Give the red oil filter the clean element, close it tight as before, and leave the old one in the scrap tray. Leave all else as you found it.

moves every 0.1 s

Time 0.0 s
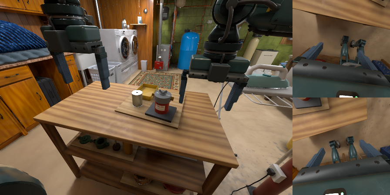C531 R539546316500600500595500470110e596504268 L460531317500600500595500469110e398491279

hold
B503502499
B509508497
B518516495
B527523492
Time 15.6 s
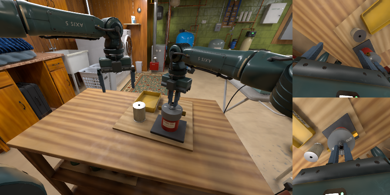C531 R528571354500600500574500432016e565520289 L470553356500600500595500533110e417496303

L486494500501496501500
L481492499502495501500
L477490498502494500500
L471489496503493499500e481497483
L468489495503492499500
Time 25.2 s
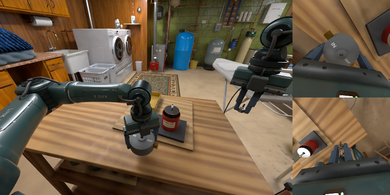C531 R576556324500600500574500432016e611510257 L495596320500600500595500532095e420542323

L499537499
L500520500
hold
hold
hold
hold
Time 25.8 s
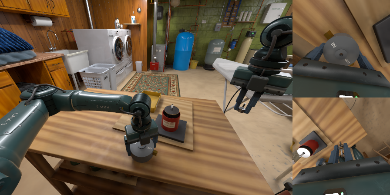C531 R576556324500600500574500432016e611510257 L495603320500600500595500533095e420547323

L500504500
L500510499
L500513499e501504500
L500512500e500503500
L500506500e500501500
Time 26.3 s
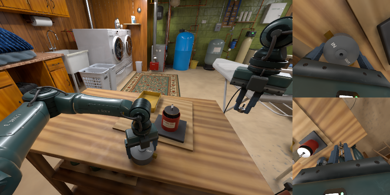C531 R576556324500600500574500432016e611510257 L495609320500600500595500533095e420549323

hold
L499501500
hold
L499502500500501500515
hold
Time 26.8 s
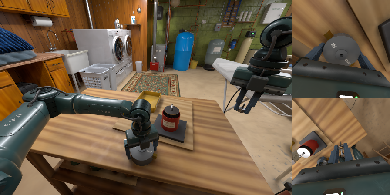C531 R576556324500600500574500432016e611510257 L495609320500600500595500532101e420549323

L500500500500500500500
L500498500
L501495500
L500483500
L501469501
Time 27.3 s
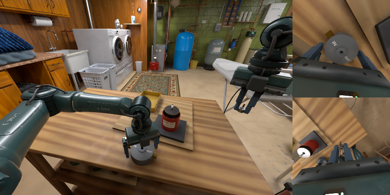C531 R576556324500600500574500432016e611510257 L495604320500600500595500532110e420548323

L506457506502503500500
L512451512503506500500
L520453520506511500500
L526459526508515500500
L530463530509516500500
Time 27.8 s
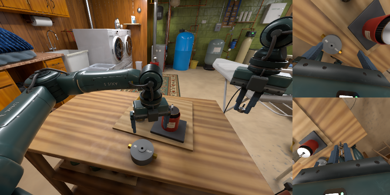C531 R576556324500600500574500432016e611510257 L505580329501600510599498514110e428536325

L531465530509516500500
L531465530510517500500
L531464531510518500500e527479499
L532465531510517500500e527478497
L531470530510516500500e526484497
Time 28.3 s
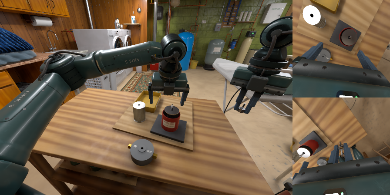C531 R576556324500600500574500432016e611510257 L522561345506597525598498482110e443526325

L526485525509514500500
L520501519507511500500
L512516512504507500500
L506524506502504499500
L501518502
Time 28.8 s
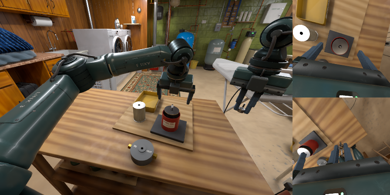C531 R576556324500600500574500432016e611510257 L529566353511594532595500468110e450527326

hold
hold
hold
hold
L500509500500500500474
L500518500
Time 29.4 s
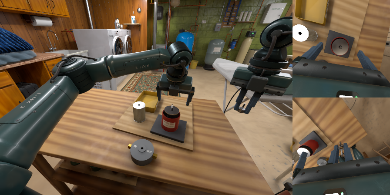C531 R576556324500600500574500432016e611510257 L529566353511594532595500468110e449529326

L500524500
L500525499
L500524499
L500521500
L500512500
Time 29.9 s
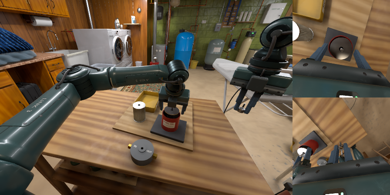C531 R576556324500600500574500432016e611510257 L529580353511594532595500468084e449535327

hold
hold
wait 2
L500499500500500500478
hold
L500499500
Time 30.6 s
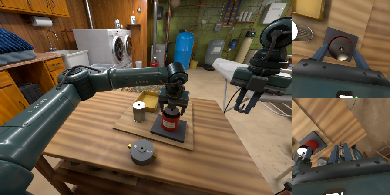C531 R576556324500600500574500432016e611510257 L529581353511594532595500468079e448535327

L500499500
L500498500
hold
L500497500
L500495500
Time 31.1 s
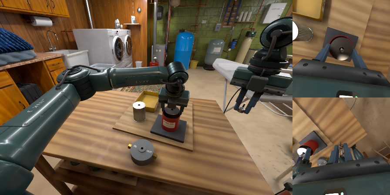C531 R576556324500600500574500432016e611510257 L529580353511594532595500468067e448535327

L500481500
L500465501
L501451501
L501446500
L500443500
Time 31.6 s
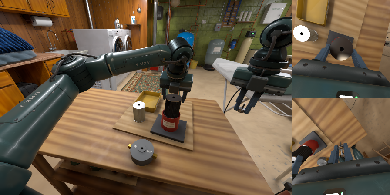C531 R576556324500600500574500432016e611510257 L529564353511594532595500468067e450526325

L499443501
L497445505
L494451510
L488467518500499500500
L482485525
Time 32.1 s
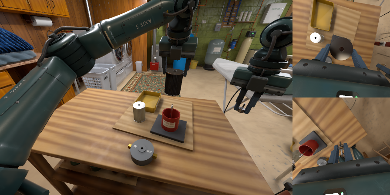C531 R576556324500600500574500432016e611510258 L527535357511594532595500468067e454513321

L476504532
L473519536
L472528538
L472532538
L472532537
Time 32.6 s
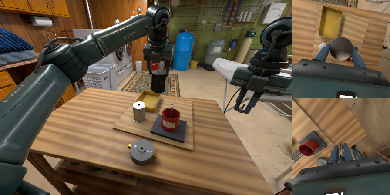C531 R576556324500600500574500432016e611510257 L513545376511594532595499468067e446520324

L473531536501500501500
L472531537
L473532536
L474533534500500500500
L478533529
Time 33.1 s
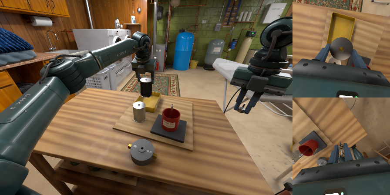C531 R576556324500600500574500432016e611510257 L499562395511594532595500468067e441530326

L486532518
L494528508
L499517502
L500505500
hold
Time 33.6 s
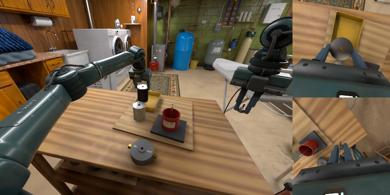C531 R576556324500600500574500432016e611510257 L495574401511594532595500468067e440536327

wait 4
L501499499
hold
hold
hold
L500510500
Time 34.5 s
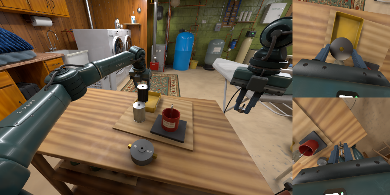C531 R576556324500600500574500432016e611510257 L495574400511594532595500468067e440535327

L500522501
L500527501
L500523501
L500516501
L500511500
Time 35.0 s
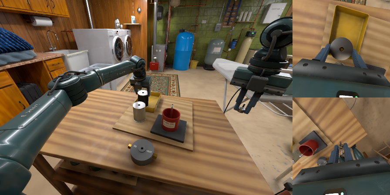C531 R576556324500600500574500432016e611510257 L495585401511594532595500468067e439541327

L500505500
hold
hold
L500502500500501500521
hold
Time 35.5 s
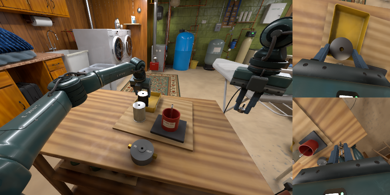C531 R576556324500600500574500432016e611510257 L495586401512594532595499468076e439541327

L500500500
L500495500
L500483500
L500470499
L499458494
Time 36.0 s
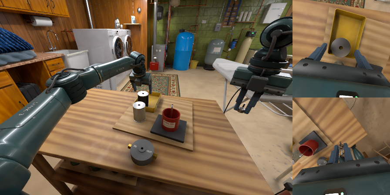C531 R576556324500600500574500432016e611510257 L495579401512594533595500467088e439538327

L498454486
L495461473
L493473461499499500500
L491488453
L492501451
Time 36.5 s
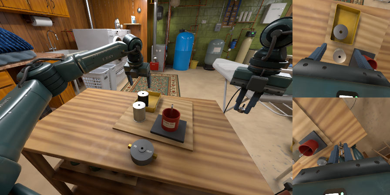C531 R576556324500600500574500432016e611510257 L492562382511594533595500468088e427531324

L493518459
L495531470
L497536483
L499532493
L500520498
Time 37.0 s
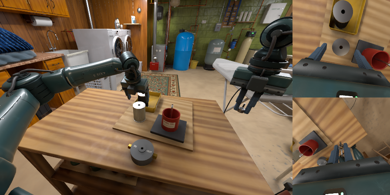C531 R576556324500600500574500432016e611510257 L490576371511594532595500469088e417537322

hold
hold
hold
hold
L501510500
L501519500500501500500
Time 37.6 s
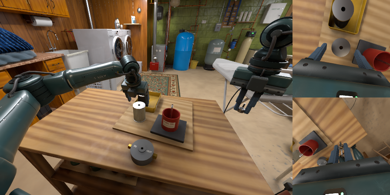C531 R576556324500600500574500432016e611510257 L490580371511594532595500468088e417538322

L501523500
L501520501
L501513500
hold
hold
L500500500
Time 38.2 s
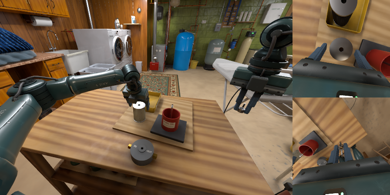C531 R576556324500600500574500432016e611510257 L490587371511594532595500468088e416542322

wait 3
L500499500500500500474
hold
hold
L500499500
L500498500
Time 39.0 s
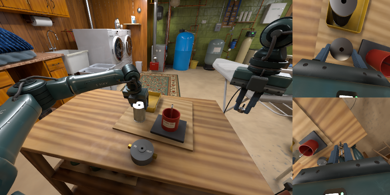C531 R576556324500600500574500432016e611510257 L490587371511594532595500468067e416542322

hold
L500498500
L500495500
L500482500
L501468500
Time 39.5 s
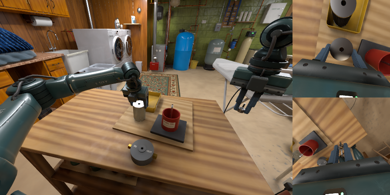C531 R576556324500600500574500432016e611510257 L490583371511594532595500468066e417540322

L503455499e506477500
L505449498
L512447495500499500500
L520450492
L529455488
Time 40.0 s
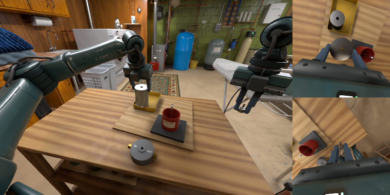C531 R576556324500600500574500432016e611510257 L495557369511594532595500468066e424528322

L535461484
L540467481
L543471480
L544474479
L543479480
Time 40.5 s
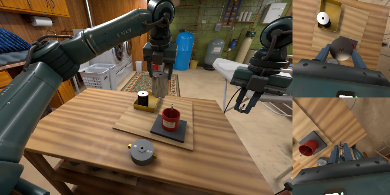C531 R576556324500600500574500432016e611510257 L514541360511594532595500468066e444517322

L536493483
L527507487
L515519493
L507524497
L502517499
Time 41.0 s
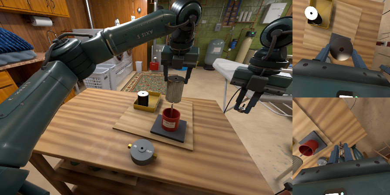C531 R576556324500600500574500432016e611510257 L529544353510594532595500468066e453517322

L500506499
hold
L500500500
hold
hold
hold
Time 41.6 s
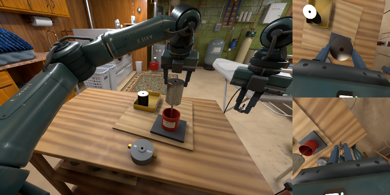C531 R576556324500600500574500432016e611510257 L529546353511594532595500468066e453518323

L500506500
L500512500
L500516500
L500517500
L500526500
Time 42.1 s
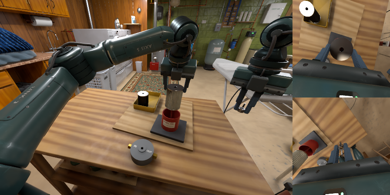C531 R576556324500600500574500432016e611510257 L529553353511594532595500468066e452521324

L500535500
L500542499
L499543499
L499540500
L500536500
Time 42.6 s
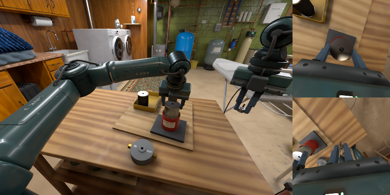C531 R576556324500600500574500432016e611510257 L529575353511594532595500468066e449531327

L500526499500501500500
L500517499
L500507500
L500502500
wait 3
L500500500500500500540
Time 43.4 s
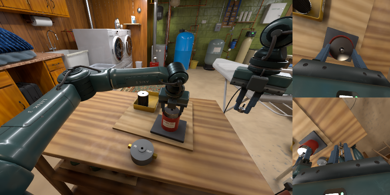C531 R576556324500600500574500432016e611510257 L529581353511594532595500468066e449535327

L500500500500500500540
L500499500500500500540
L500496500500500500533
L500484500
L500473500
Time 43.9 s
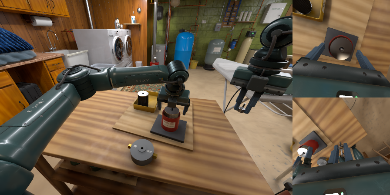C531 R576556324500600500574500432016e611510257 L529578353511594532595500468104e449534327

L499466499500499500500
L497467498499498500500
L492479492498495500500
L485497486496492500500
L478511480493488500500
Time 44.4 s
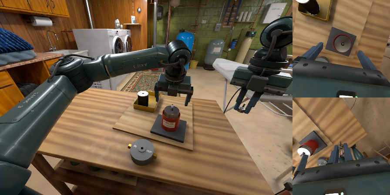C531 R576556324500600500574500432016e611510257 L525566349509595530597499474110e447528326

L474519476492486500500
L472521474492485500500e476507500
L472521473491484500500
L472521473491484500500
L472522472491485500500
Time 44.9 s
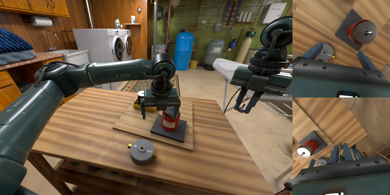C531 R576556324500600500574500432016e611510257 L512575337503598518600497500110e435532326

L472521472491485500500
L472522473491485500500
L474526475492486500500
L478530478493488500500
L486530485495492500500
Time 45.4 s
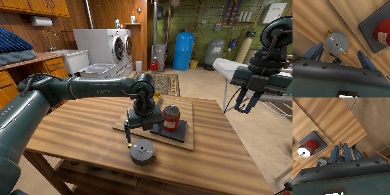C531 R576556324500600500574500432016e611510257 L497590322500600502596499529110e422540324

L493526493497496500500
L498515498
L500506500
hold
L500500500
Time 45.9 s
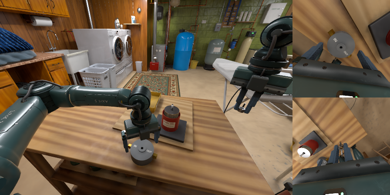C531 R576556324500600500574500432016e611510257 L495597320500600500595500532110e420544323

hold
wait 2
L500510500
L500521499
L500525499
L500523499e501506500
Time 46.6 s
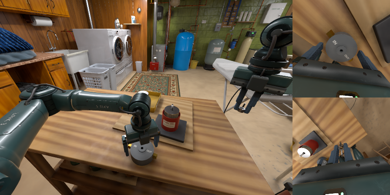C531 R576556324500600500574500432016e611510257 L495604320500600500595500532110e420548323

L500514499e501503500
hold
L500501500
hold
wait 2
L500499500500500500474
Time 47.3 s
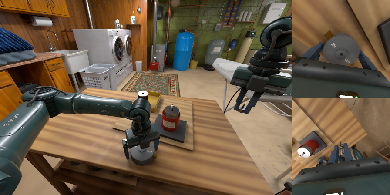C531 R576556324500600500574500432016e611510257 L495608320500600500595500532110e420549323

hold
L500498500
hold
L500498500
hold
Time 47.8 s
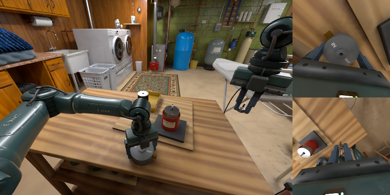C531 R576556324500600500574500432016e611510257 L495608320500600500595500532095e420549323

L500497500
L500494500
L500483500
L501470501
L504456504
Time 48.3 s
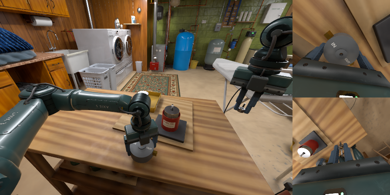C531 R576556324500600500574500432016e611510257 L495601320500600500595500532095e420546323

L508449507
L512448511
L516450516
L521455521
L525458524
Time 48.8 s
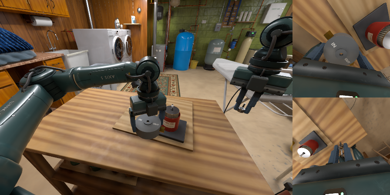C531 R576556324500600500574500432016e611510257 L502575327500600499595500532095e428534325

L528462527501499500500e533477502
L530465529e535472499
L531466530e538471496
L531468531e540476494
L530475531501500500500
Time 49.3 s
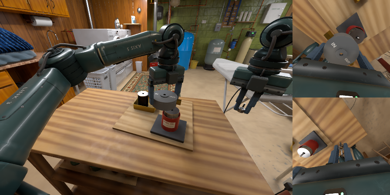C531 R576556324500600500574500432016e611510257 L518556342500600499595500532095e448521324

L529485529
L523502523
L516518516
L508528510
L503529504
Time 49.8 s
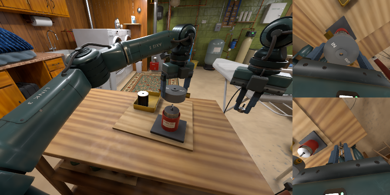C531 R576556324500600500574500432016e611510257 L529559352500600500595500532095e462522323

L500518501
L500506500
hold
hold
hold
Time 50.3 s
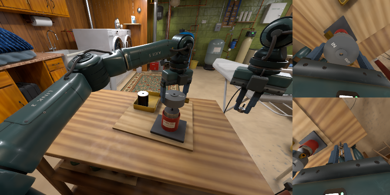C531 R576556324500600500574500432016e611510257 L529564353500600500595500533095e462525324

L500510500
L500522500
L499526501
L499521500
L500515500
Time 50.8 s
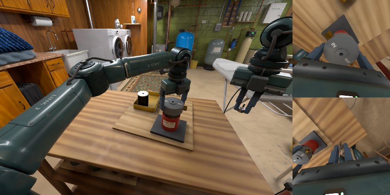C531 R576556324500600500574500432016e611510257 L529575353500600500595500533095e460530325

L500511500
L500509500
L500509500
L500509500
L500509499
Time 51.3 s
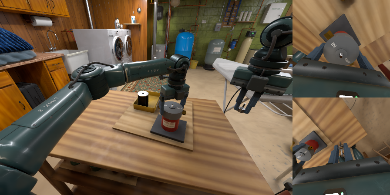C531 R576556324500600500574500432016e611510257 L529581353500600500594500533095e460533326

L500505499
hold
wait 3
L500501500500500501515
hold
L500500500
